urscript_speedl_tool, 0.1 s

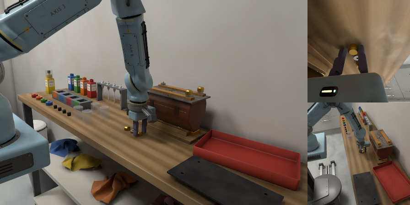R -45 334 734, -1 100 0, -67 -1 -74, 32. Base. Camera 350, 1 28 96, 100 -5 0

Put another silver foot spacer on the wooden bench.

speedl(in_tool([-0.005, 0.009, -0.112, 0.00, 0.00, 0.17]), a=5)
rq_move(143)
set_base([0.000, 0.000, 0.00])
